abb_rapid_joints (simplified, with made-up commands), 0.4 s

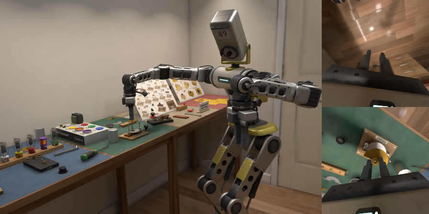R joints 98 30 -101 63 -81 87 -127, 569 -221 109, -1 0 -100, 36 93 0, 21. L joints 69 82 -56 93 88 -104 7, 384 486 147, -1 0 -100, 6 100 0, 26. Torso joints 345. Base. Camera 1020 1278 501, -38 -90 -21, -92 40 -4
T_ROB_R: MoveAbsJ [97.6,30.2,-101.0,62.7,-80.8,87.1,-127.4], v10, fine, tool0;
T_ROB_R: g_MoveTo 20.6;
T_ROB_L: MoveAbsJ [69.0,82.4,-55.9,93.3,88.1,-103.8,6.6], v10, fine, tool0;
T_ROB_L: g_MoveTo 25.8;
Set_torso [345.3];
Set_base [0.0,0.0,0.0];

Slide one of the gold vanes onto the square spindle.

T_ROB_R: MoveAbsJ [96.1,30.0,-103.0,62.8,-80.6,83.9,-127.4], v60, fine, tool0;
T_ROB_R: g_MoveTo 11.8;
T_ROB_L: MoveAbsJ [69.0,82.4,-56.0,93.4,88.1,-103.7,6.6], v10, fine, tool0;
Set_base [0.1,0.0,0.0];
